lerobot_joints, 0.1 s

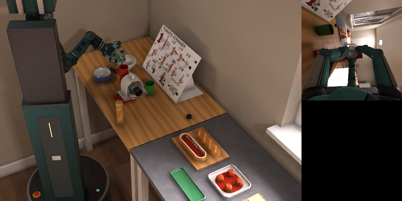R joints 35 10 94 -56 -86 116, 226 -391 1042, -75 -66 -1, -41 45 79, 20, tips 0 -18 152, 16 9 151, -16 9 151. Torso joints 765. Base. Camera -1753 -384 2335, 77 -7 -63, -9 -100 0
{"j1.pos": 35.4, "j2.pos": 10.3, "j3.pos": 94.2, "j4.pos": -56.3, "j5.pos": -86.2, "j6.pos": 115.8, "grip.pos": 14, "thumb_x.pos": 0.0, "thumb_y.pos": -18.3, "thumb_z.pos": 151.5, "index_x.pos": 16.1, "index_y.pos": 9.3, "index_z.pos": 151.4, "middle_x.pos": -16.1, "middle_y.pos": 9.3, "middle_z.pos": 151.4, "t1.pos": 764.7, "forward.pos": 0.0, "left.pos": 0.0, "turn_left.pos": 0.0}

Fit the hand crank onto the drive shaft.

{"j1.pos": 33.6, "j2.pos": 10.7, "j3.pos": 90.5, "j4.pos": -64.9, "j5.pos": -86.7, "j6.pos": 135.8, "grip.pos": 3, "thumb_x.pos": 0.0, "thumb_y.pos": -1.3, "thumb_z.pos": 142.6, "index_x.pos": -4.9, "index_y.pos": -3.7, "index_z.pos": 138.3, "middle_x.pos": 4.9, "middle_y.pos": -3.7, "middle_z.pos": 138.4, "t1.pos": 764.7, "forward.pos": 0.2, "left.pos": 0.0, "turn_left.pos": 0.0}
